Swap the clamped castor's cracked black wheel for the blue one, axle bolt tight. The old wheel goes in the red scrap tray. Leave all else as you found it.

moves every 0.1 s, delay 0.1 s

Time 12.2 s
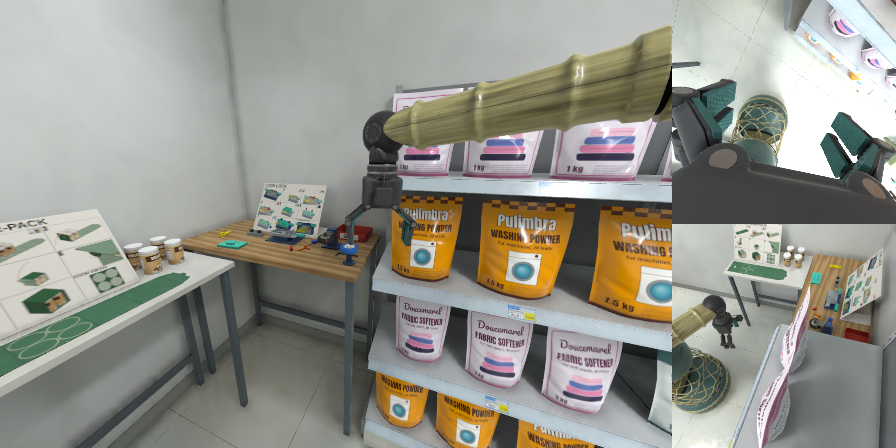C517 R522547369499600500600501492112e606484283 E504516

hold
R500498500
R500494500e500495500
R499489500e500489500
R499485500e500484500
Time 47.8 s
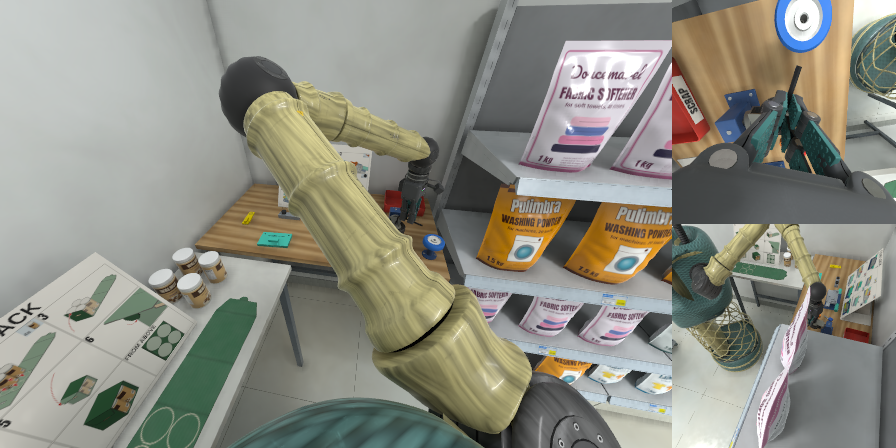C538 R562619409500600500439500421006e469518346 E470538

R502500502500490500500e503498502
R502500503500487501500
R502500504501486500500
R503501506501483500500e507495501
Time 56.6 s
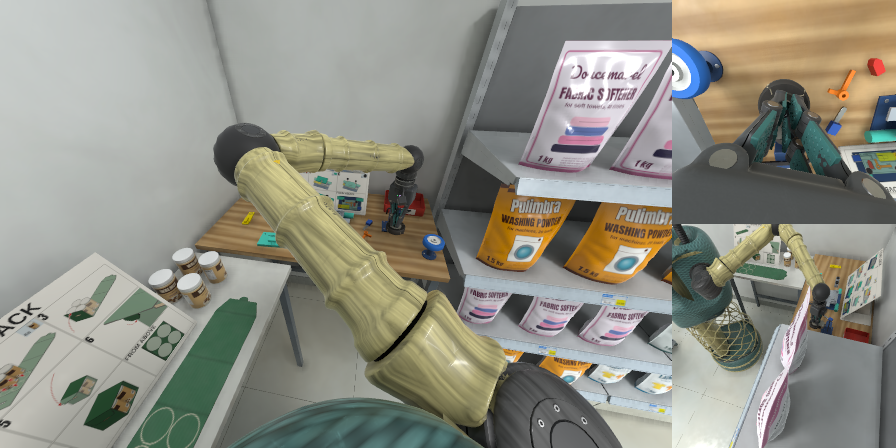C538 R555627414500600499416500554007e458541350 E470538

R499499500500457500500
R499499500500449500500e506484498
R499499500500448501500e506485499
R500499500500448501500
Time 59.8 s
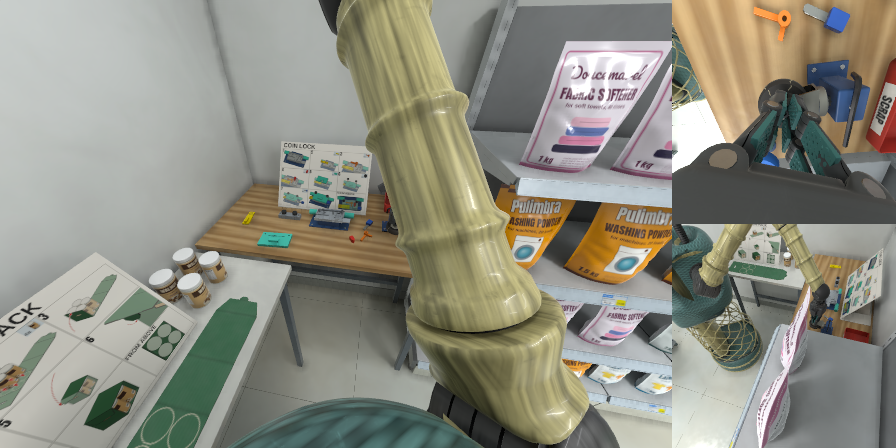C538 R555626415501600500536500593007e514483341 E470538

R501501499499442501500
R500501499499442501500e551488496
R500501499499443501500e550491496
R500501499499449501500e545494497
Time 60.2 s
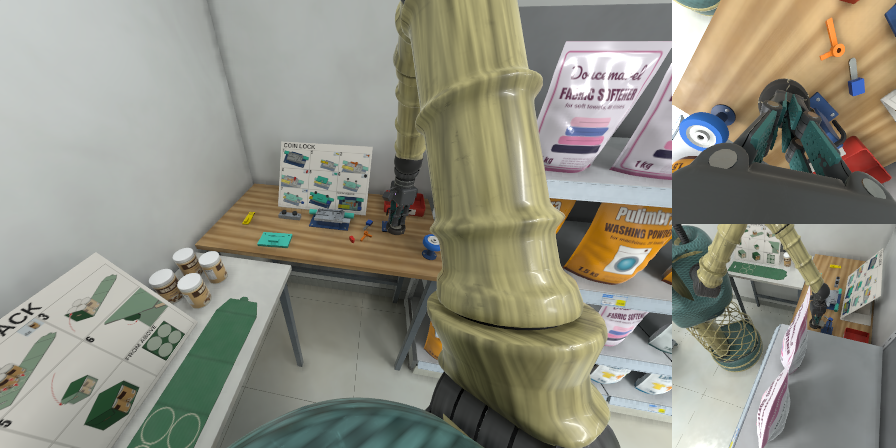C538 R555626415501600500452501588007e534477339 E470538

R500501499499459501500
R500501499500476501500
hold
hold
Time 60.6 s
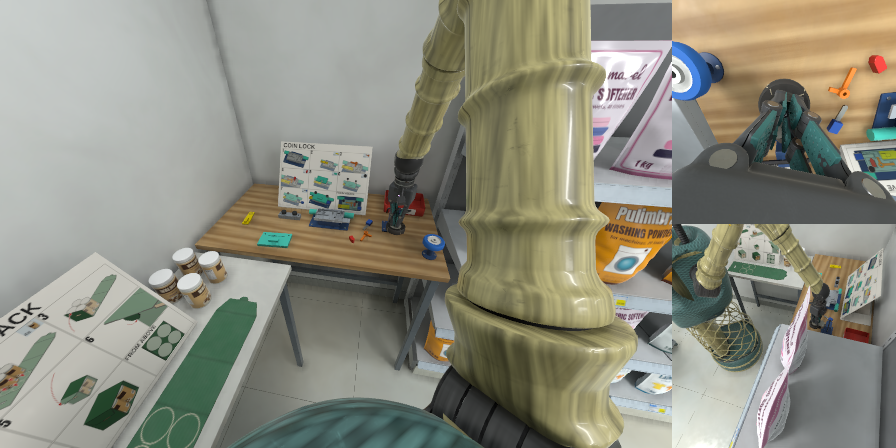C538 R554626415501600501416500554007e545476338 E470538

hold
hold
R499501499
R499501499499501500513
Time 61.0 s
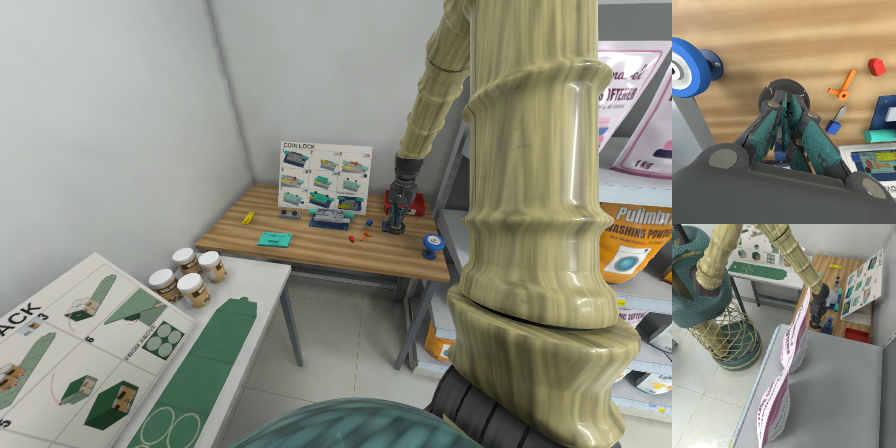C538 R554626415500600501416500554007e545476338 E470538

hold
hold
hold
R500500500500511500500e489501501
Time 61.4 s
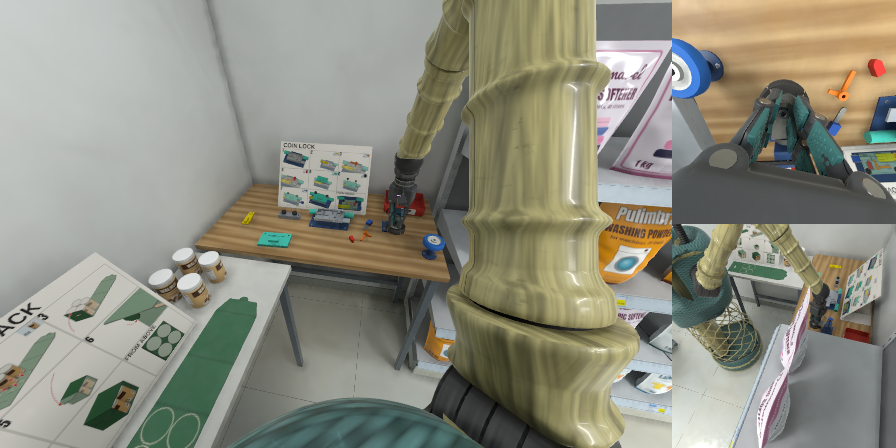C538 R554626414500600500416500554020e545476338 E470538

R500500500500533500500e470503503
R500500500500551500500
R500500500500558500500e452508505
R501500499501558500500
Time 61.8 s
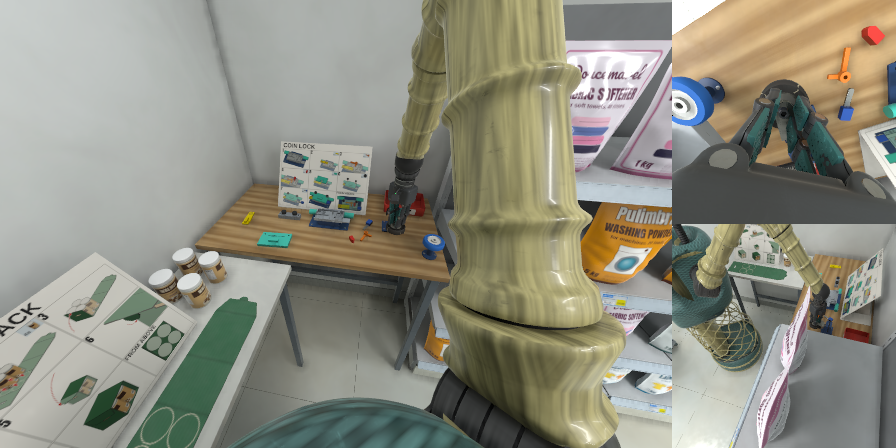C538 R555626414500600500455500589020e530478339 E470538

R500500500500557499500e449514504
R500500500500557499500
R499500500500557499500e451520505
R500500499500557500500e452522505
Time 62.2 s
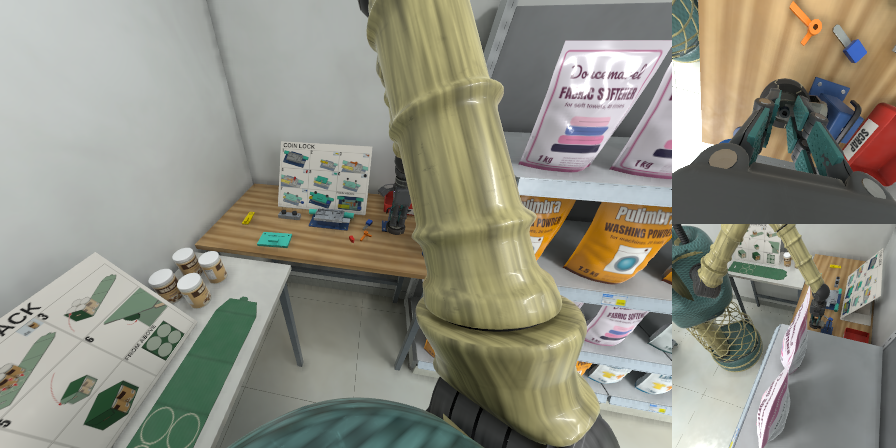C538 R555626414500600500538500592020e509485341 E470538

R500500500500557500500
R499500500500557499500e457526505
R499500500500557499500e458528505
R499500500501557500500e462529505
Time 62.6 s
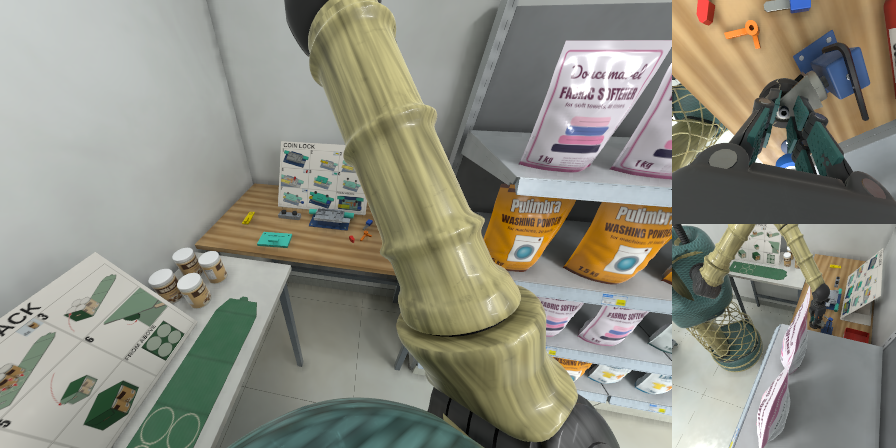C538 R555626414500600500595500532020e490496343 E469538

R500500500501557500500
R500500499500557500500e470529504
R500500499500557500500
R500500500500557500500e475528504
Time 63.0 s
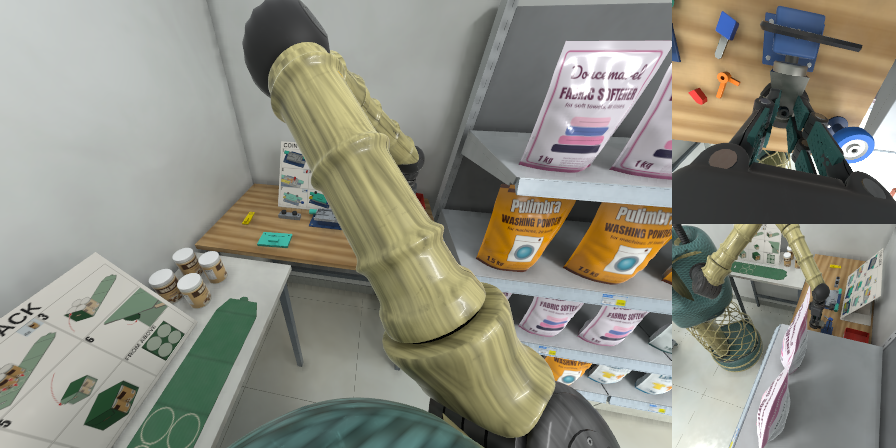C538 R555626414500600500586500450020e477508345 E469538

R500499500500556500500
R500500499500555500500e480526504
R500500499500554500500
R499501500500554500500e484524503
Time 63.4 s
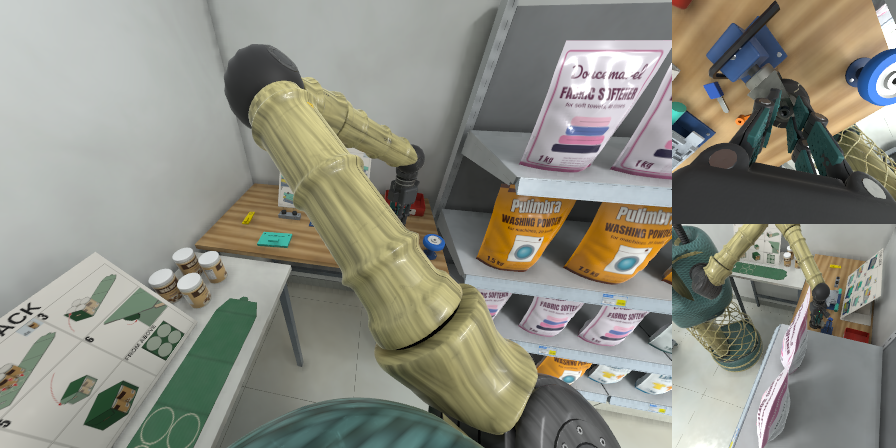C538 R555626414500600500521500402020e469519347 E469538

R500500500500555500500
R500500500500555499500e486523502
R500499500500553500500e487522502
R500500499500552500500
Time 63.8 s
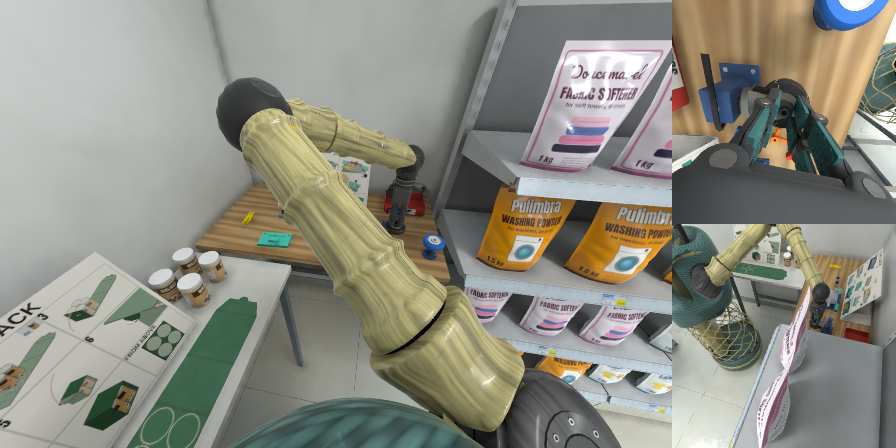C538 R555626415500600500444500417020e463528348 E469538

R500500500501552500500e491518502
R500500499500552500500
R500500499500552500500e492518502
R500500500500552499500
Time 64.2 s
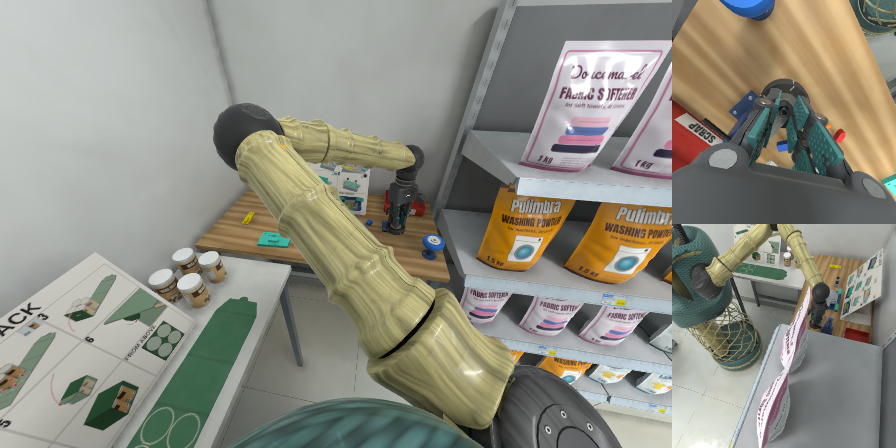C538 R555626414499600500402499481020e460536349 E470538

R500501500500550499500e493517501
R500499500501545500500
R500500499500532500480e496510501
R500499500500515500500
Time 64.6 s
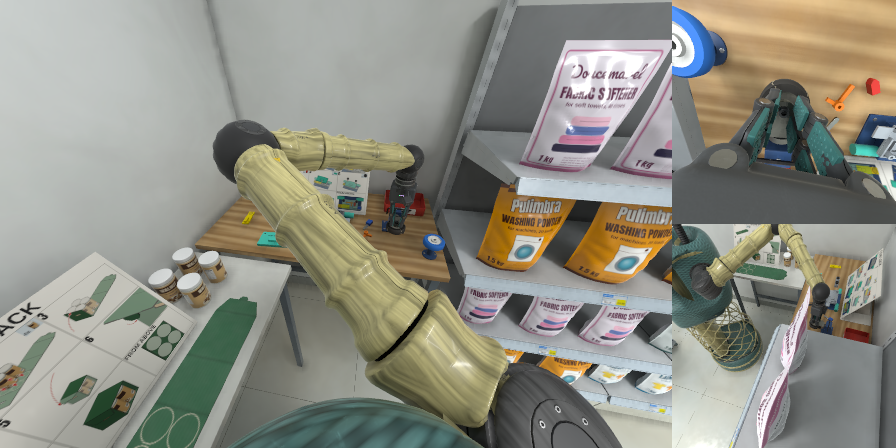C538 R555626414500600500412500548020e458541349 E470538

hold
hold
hold
hold
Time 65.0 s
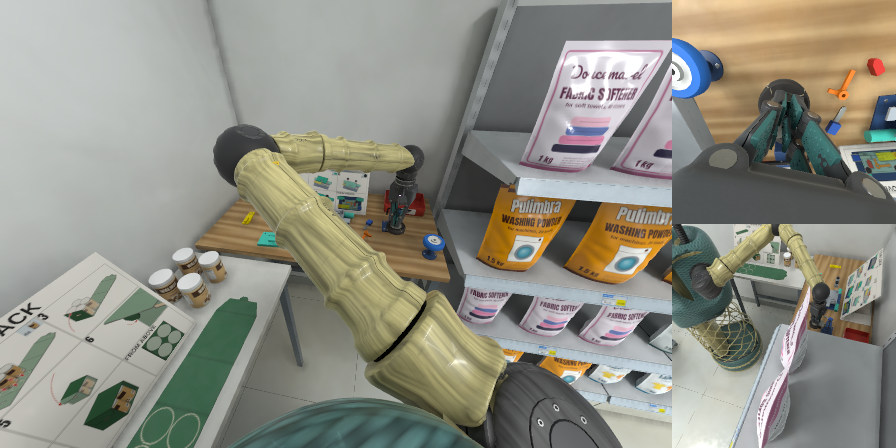C538 R555626414500600500416500554007e458542350 E470538

R500499500500489500500
R500499500500468500500e503491499
R500499500500453500500e505488499
R500499500500448500500e506484498
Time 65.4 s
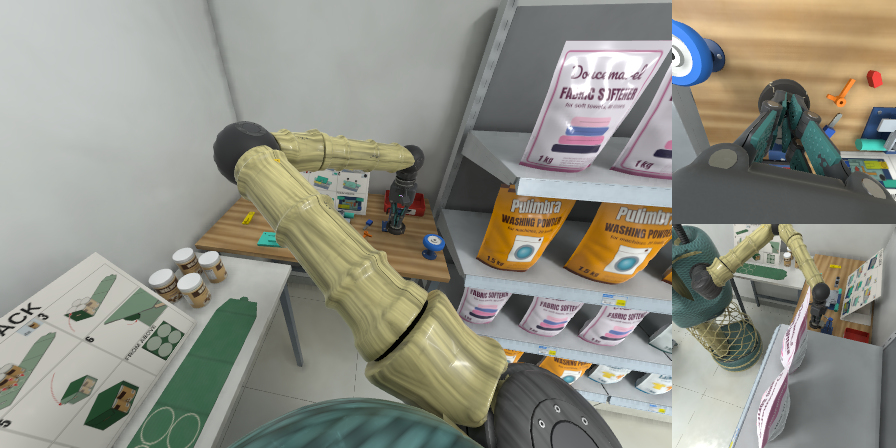C538 R555626415500600500406500535007e458540349 E470538

R500499500500448500500e507483498
R500499500500448501500e508483499
R500499500499448501500
R500499500499447500500e509481498
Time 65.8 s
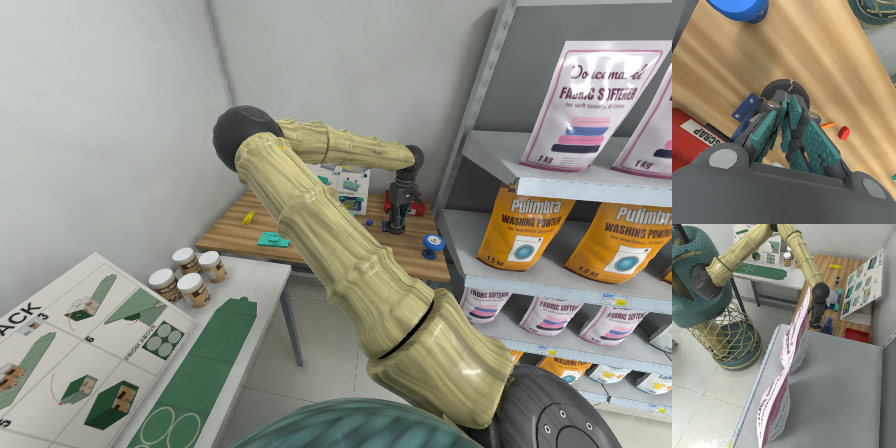C538 R555626415500600500413500451007e462531349 E470538

R500499499500446500500e509481497
R500499500500445500500e511480497
R500499500500445500500e513479498
R500499499500445501500
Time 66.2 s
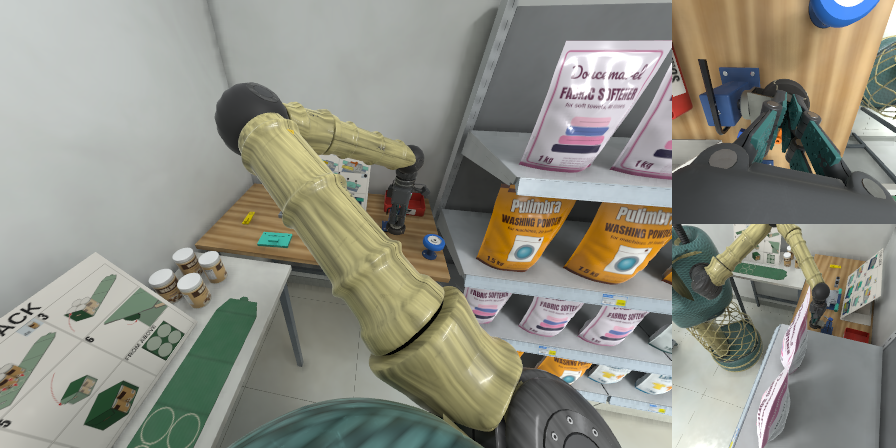C538 R555626415500600500475500403007e466522347 E470538

R500499500499446501500e516476498
R500499499499446500500
R500499499500445500500e518477497
R500499499500445501500
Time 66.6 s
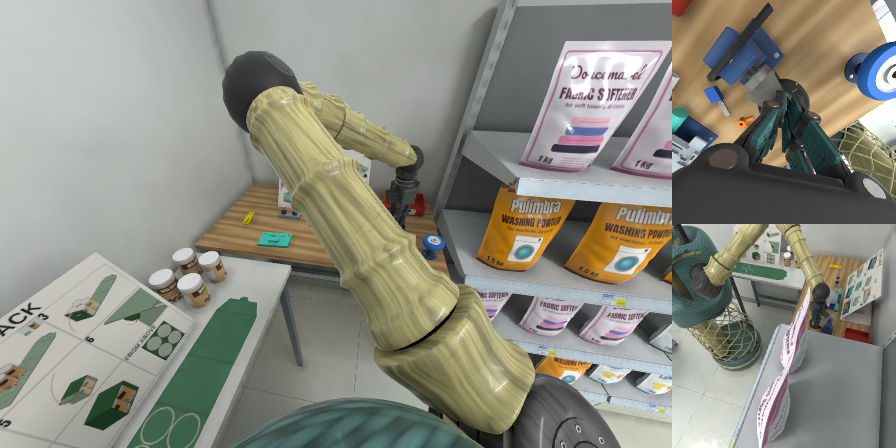C538 R555626414500600500553500415007e474512346 E470538

R500499499499444501500e523474497
R500499499499443500500
R500500499500443500500e529472496
R500500499500443501500
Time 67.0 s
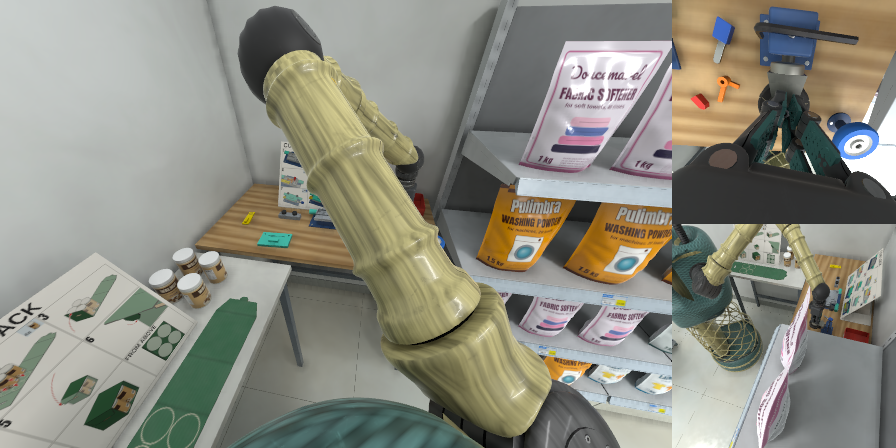C538 R555626414501600500599499483007e484501344 E470538

R500500499499442501500e536473496
R500500499499442501500
R500500499499443501500e541475495
R500500499499443501500
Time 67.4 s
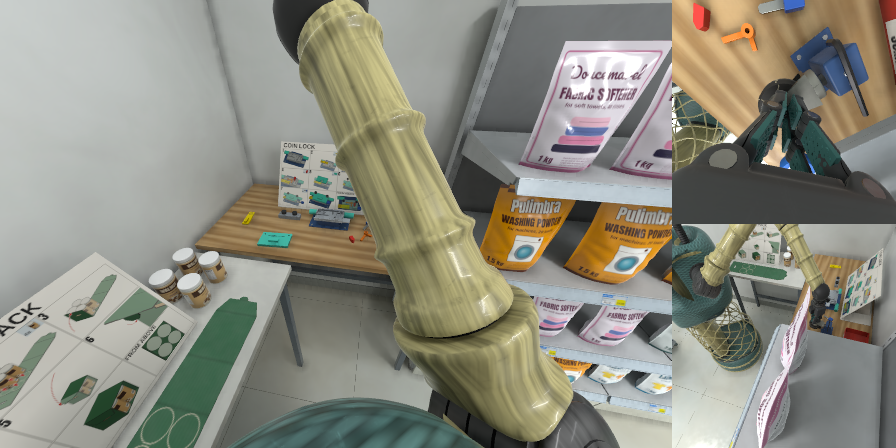C538 R555626414501600500583499555007e496492343 E469538

R500500499499443501500e546478496
R500500499499443501500
R500500499500443501500e549482496
R500500499500443501500
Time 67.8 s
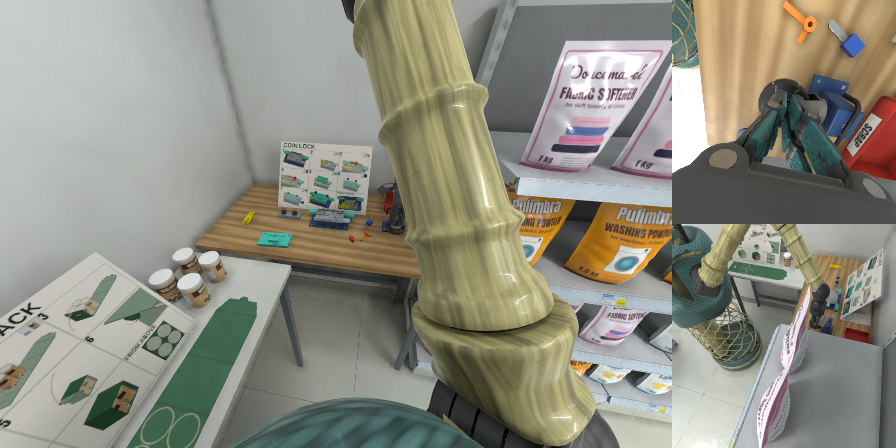C538 R555626415501600500503500600007e519480340 E470538

R500500499499443501500e551488496
R500500499499446501500
R500501499499453501500
R500501499499467501500
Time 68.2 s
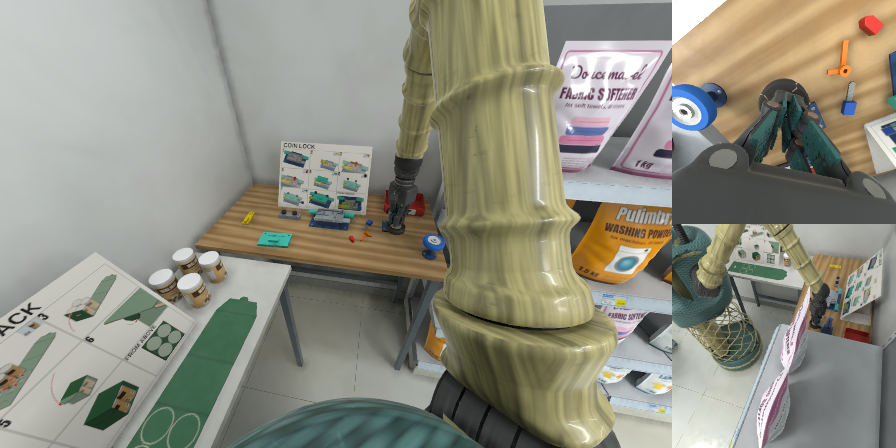C538 R555626414501600500429500571007e539476338 E470538

R500501499499485501500
hold
hold
hold
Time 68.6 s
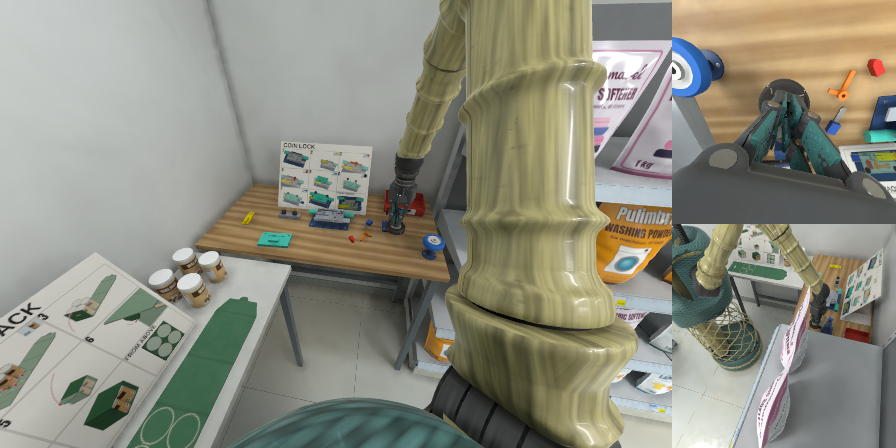C538 R555626415500600500416500553007e543476338 E470538

hold
hold
R500501499500501500513
hold
